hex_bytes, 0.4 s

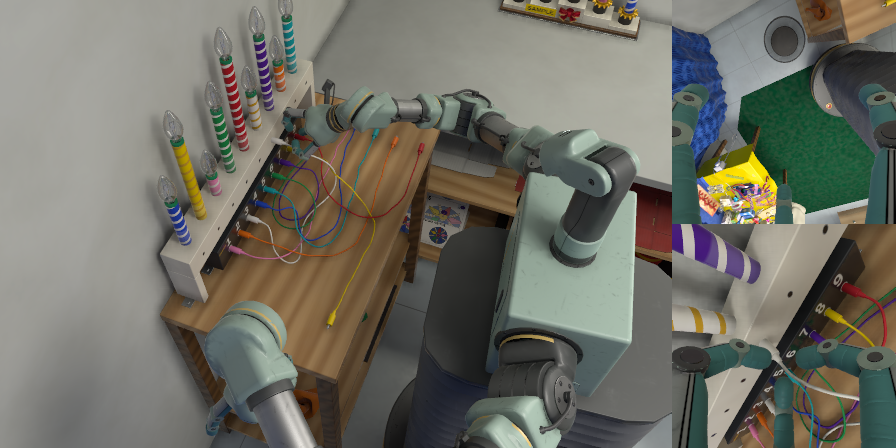R -128 1148 1065, -67 67 33, 61 75 -26, 25, tips 0 -21 133, 18 10 133, -18 10 132. L -122 940 332, 0 100 0, 27 0 96, 142, tips 0 82 147, 71 -41 147, -71 -41 147. Base. Camera 1303, -2 82 58, 100 3 0

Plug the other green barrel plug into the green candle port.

B728C180F6CCAEBA17B898007B880684D82A8137B28298148008008008008008000008008008008008008008008008007FD8007FD
